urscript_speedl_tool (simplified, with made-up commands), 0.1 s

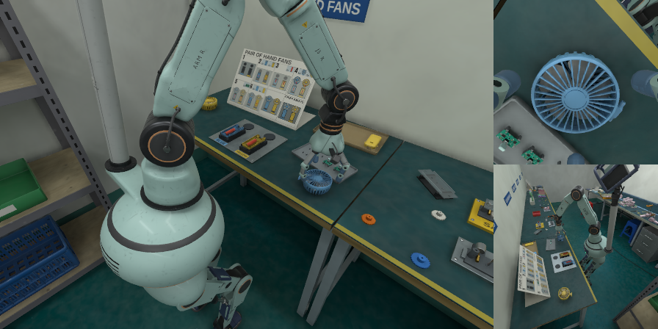R 227 499 585, -1 100 0, -85 -1 52, 103, tips 0 -59 147, 51 30 147, -51 30 147. Base. Camera 572, 0 63 78, 100 0 0

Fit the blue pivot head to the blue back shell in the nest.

speedl(in_tool([-0.007, 0.005, 0.030, 0.00, 0.00, 0.00]), a=5)
rq_move(71)
set_thumb([0.000, 0.000, 0.000])
set_index([0.000, 0.000, 0.000])
set_middle([0.000, 0.000, 0.000])
set_base([0.000, 0.000, 0.00])
